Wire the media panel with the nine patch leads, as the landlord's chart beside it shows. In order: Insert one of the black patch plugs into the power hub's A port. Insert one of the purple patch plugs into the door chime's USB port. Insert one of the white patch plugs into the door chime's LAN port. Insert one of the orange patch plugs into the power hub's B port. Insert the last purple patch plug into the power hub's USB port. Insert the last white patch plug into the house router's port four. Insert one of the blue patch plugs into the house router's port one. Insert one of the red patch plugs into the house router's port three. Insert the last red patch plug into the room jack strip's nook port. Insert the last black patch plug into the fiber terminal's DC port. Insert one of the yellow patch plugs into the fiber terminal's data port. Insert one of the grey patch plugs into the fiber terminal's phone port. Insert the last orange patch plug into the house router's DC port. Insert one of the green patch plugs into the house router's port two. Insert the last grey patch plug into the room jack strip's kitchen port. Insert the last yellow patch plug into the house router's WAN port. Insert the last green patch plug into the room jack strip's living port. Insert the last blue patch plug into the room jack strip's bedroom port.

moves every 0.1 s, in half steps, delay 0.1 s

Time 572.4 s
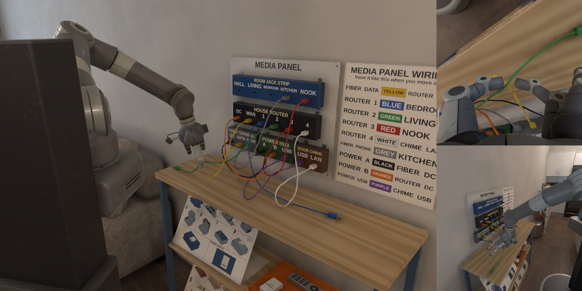C519 R480627563523597509479495598020t500478658i530625657m500520660r470623658e392507514

R500500500500500500500
hold
hold
hold
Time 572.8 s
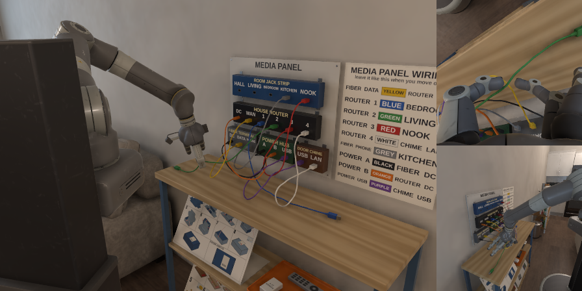C519 R480627563523597509479496598020t500478658i530625657m500520660r470623658e392507514

R501520497t500495500m500505500
R502540493500502500500t500486502m500513500
R501544487
R498534479t500491501
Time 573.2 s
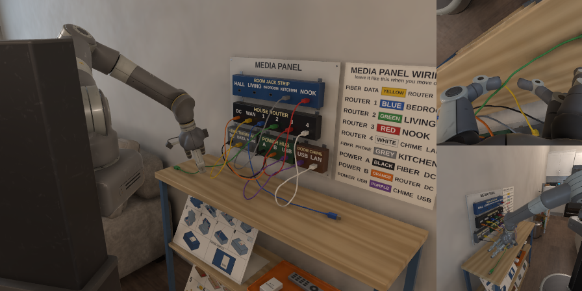C519 R480632562523597509480496598035t500470659i530625657m500528660r470623658e393510516

R488516470502492499500
R480498469502484499500t500499499
R472482479500478500500
R470472494498472501500
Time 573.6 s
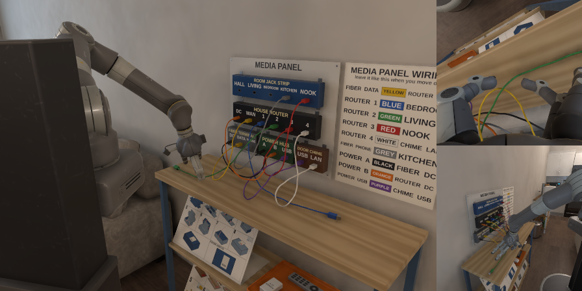C519 R477635556522597511472495596046t500464658i530625657m500533660r470623658e392508515

R471468509500472500500
R474470516500474500500
R482478514500482500500
R490486508500490500500
